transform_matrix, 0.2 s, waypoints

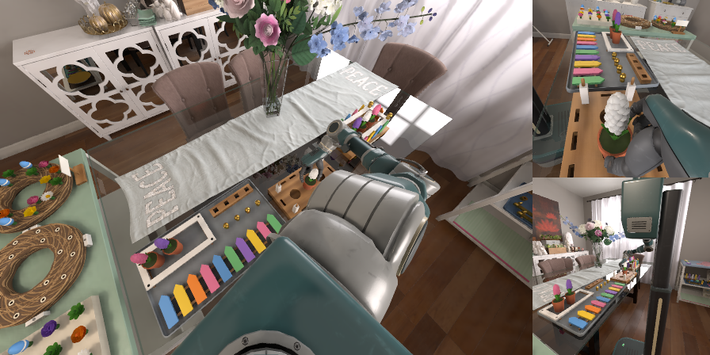R 221 -455 83, -36 30 -88, 62 78 1, 34, tips 15 13 125, 15 79 126, 7 45 63, -10 43 56, -22 41 51. Base. Head -46 60. Camera 96 -54 755, 35 -35 -87, -72 -69 0
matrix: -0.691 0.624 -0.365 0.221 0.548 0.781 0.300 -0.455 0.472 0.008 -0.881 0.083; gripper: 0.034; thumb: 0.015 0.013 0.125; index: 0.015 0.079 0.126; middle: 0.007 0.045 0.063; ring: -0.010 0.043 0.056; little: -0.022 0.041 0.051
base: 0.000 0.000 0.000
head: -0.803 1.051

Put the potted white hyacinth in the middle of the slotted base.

matrix: -0.678 0.626 -0.385 0.225 0.540 0.780 0.316 -0.458 0.498 0.007 -0.867 0.074; gripper: 0.019; thumb: 0.016 0.026 0.123; index: 0.016 0.067 0.124; little: -0.021 0.041 0.051
